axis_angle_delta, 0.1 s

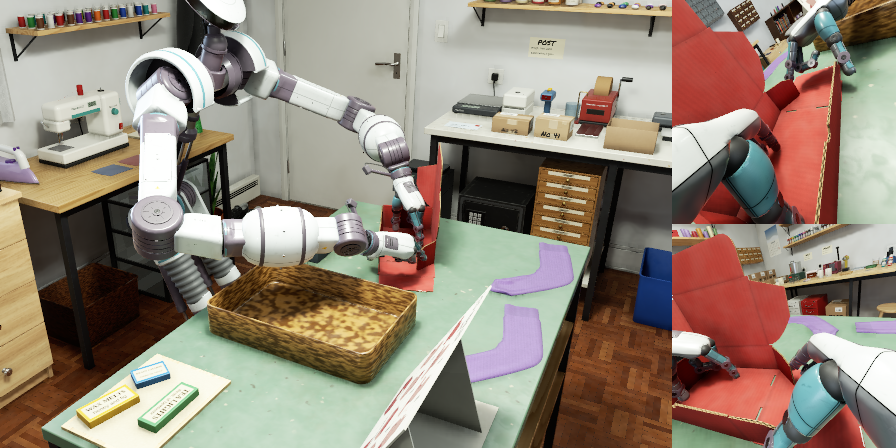R 719 -201 48, -12 69 -72, 98 22 4, 85, tips 22 -14 152, 22 129 153, 8 54 93. L 700 11 21, 0 -1 -100, -77 64 0, 69, tips 19 3 153, 19 -118 154, 9 -54 81. Base. Camera 1056 -1731 843, -29 87 -41, 95 32 0

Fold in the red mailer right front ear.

right position: 0.5 0.1 -0.1; rotation: 0.00 1.00 -0.01 0.7; gripper: 8.2; thumb: 0.0 0.4 0.1; index: 0.0 0.0 0.0; middle: 0.0 0.0 0.0
left position: -0.2 0.2 -2.2; rotation: -0.90 -0.32 -0.28 0.3; gripper: 5.5; thumb: 0.2 -0.6 0.1; index: 0.2 0.5 0.1; middle: 0.0 -0.1 -0.1
base: 0.0 0.0 0.0
